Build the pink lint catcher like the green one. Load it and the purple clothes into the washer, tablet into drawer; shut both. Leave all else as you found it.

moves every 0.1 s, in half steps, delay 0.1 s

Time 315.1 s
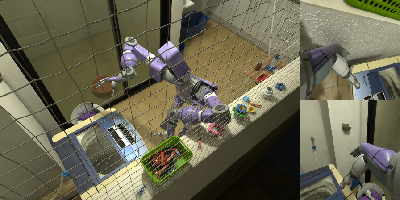C552 R406787494451568444413461529096t515488623i521606624m504606625r487607622e447760588 L501822410423563488452457576096t515512623i521394624m504394625r487393622e586749414

hold
R500496500 L500494500
R500482500e493506503 L500482500e507498495
R502466502e492498503 L500468500e509492493
R502454502498500502500e495478503 L500456500498500502500e511480495
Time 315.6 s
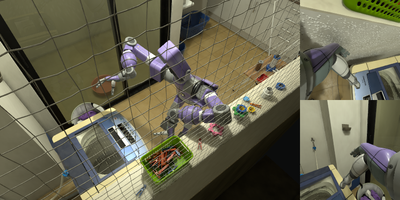C552 R406784494451567444413461529096t515488623i521606624m504606625r487607622e447760588 L501819410423563488452457576096t515512623i521394624m504394625r487393622e587748414

R502446502e502462502 L500444500e512472500
R502440502e504452503 L500440500e514466502
R502448500e504446501 L500448500e510464503
R500450500e506442501 L500450500e507464505
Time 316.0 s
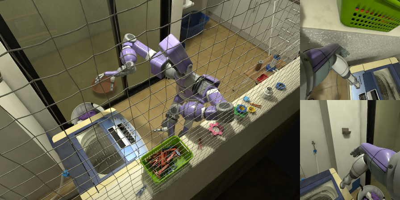C552 R406772494451566444413461529096t515488623i521606624m504606625r487607622e447753589 L501807410423562487452457577096t515512623i521394624m504394625r487393622e590743414

R500454500e506444501 L500454500500500502500e507464505
R500454502498500502500e508440501 L502454500e507460507
R502454502e510434501 L502454500e507458511
R500454502e512428500 L500454500498500500500e506458513
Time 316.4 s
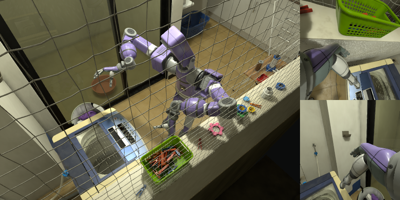C552 R406762494450566443413460530096t515488623i521606624m504606625r487607622e448741589 L501797410422562487453457577096t515512623i521394624m504394625r487393622e591735415

R500456500e512428498 L500456500e504456515
R500464500502500498500e513432496 L500464500500500498500e503450523
R498472498e513434492 L500472500502500498500e498440530
R497486495502500498500e510446489 L500486500502500498500e492448527
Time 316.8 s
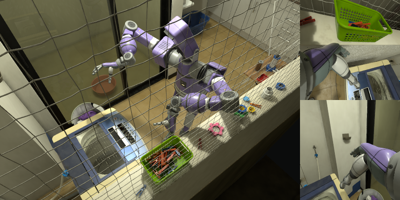C552 R407753494451566443413460530096t515488623i521606624m504606625r487607622e450726589 L501788410423562486452457577096t515512623i521394624m504394625r487393622e592725419

R495506495503500496500e501478490 L500506498505500497500e490476515
R496512497e497502495 L500512498
Re498508502
hold
